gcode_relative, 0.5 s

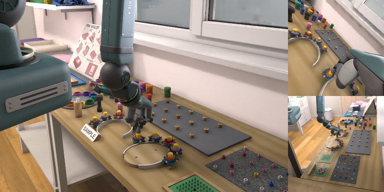R 462 0 801, 2 5 -100, 99 -12 1, 0, tips 22 44 81, 18 46 124, 6 44 75. Camera -199 -489 1207, 77 55 -34, 58 -82 -1

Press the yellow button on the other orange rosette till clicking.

G91 G1 X-0.2 Y0.5 Z4.0
M100 (index) -0.9 1.5 0.0
